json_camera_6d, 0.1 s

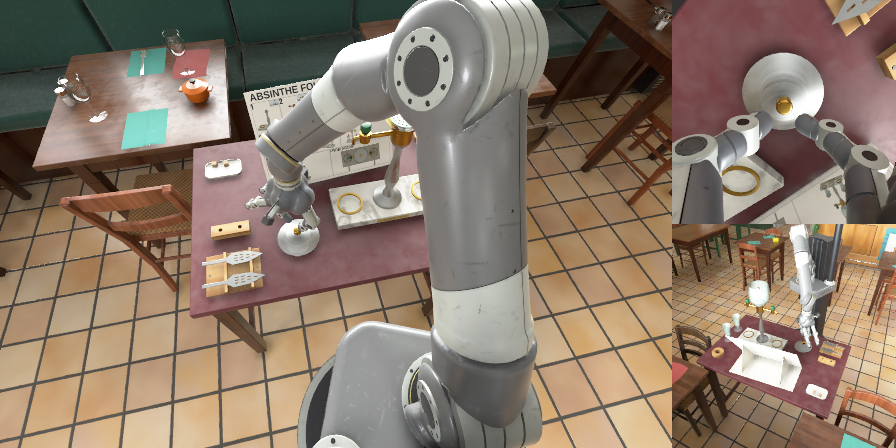R -109 -8 852, -3 49 87, -86 -46 23, 21, tips 0 -23 176, 30 125 157, 0 21 178, -30 124 157. Base. Camera 1585, 0 -52 -86
{"arm": {"position": [-0.109, -0.008, 0.852], "rotation": [-0.513, 0.738, -0.439, -0.858, -0.459, 0.230], "gripper": 0.021, "thumb": [0.000, -0.023, 0.176], "index": [0.030, 0.125, 0.157], "middle": [0.000, 0.021, 0.178], "ring": [-0.030, 0.124, 0.157]}, "base": [0.000, 0.000, 0.000]}

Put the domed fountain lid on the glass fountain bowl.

{"arm": {"position": [-0.108, -0.009, 0.854], "rotation": [-0.513, 0.736, -0.442, -0.858, -0.459, 0.232], "gripper": 0.021, "thumb": [0.000, -0.023, 0.176], "index": [0.030, 0.124, 0.157], "middle": [0.000, 0.021, 0.178], "ring": [-0.030, 0.125, 0.157]}, "base": [0.001, 0.000, 0.000]}
